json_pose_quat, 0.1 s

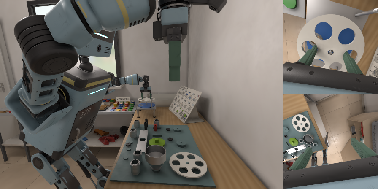R 569 -348 494, 0 0 -100, 0 -100 0, 110. L 308 713 167, 0 0 -100, 99 12 0, 73. Base. Camera 563 -689 517, -21 96 -21, 98 20 -4
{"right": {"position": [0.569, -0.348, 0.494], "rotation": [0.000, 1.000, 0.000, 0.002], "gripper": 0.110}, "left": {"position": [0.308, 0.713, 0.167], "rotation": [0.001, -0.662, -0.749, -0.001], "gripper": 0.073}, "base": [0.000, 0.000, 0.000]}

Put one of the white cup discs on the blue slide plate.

{"left": {"position": [0.308, 0.713, 0.164], "gripper": 0.063}}
